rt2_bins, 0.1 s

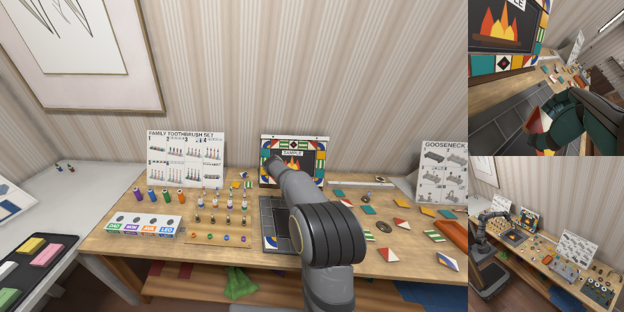R 508 -49 97, 0 -2 -100, 19 -98 2, 39, tips 13 12 105, 18 63 105, 3 64 105. Base. Camera 28 165 615, 83 6 -55, 7 -100 0

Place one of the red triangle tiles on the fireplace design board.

0 133 136 119 128 128 117 179 128 128 128 128 128 128 128 128 128 128 128 128
